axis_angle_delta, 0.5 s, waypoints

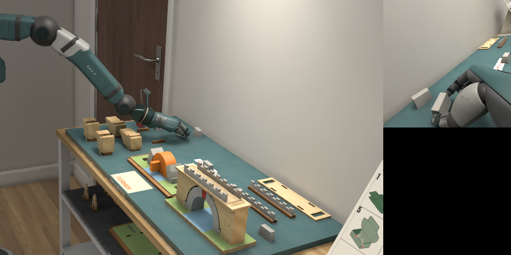R 366 752 45, -24 77 -59, 94 33 4, 22, tips 15 19 125, 15 71 126, 6 43 69. Base. Camera 1908 -200 732, -79 51 -35, 52 85 7

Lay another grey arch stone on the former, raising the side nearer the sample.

position: 1.0 -0.9 3.2; rotation: -0.44 -0.77 0.46 33.5; gripper: 0.7; thumb: 0.0 0.6 -0.1; index: 0.0 -0.5 -0.1; middle: 0.0 0.0 0.0
base: 0.0 0.0 0.0
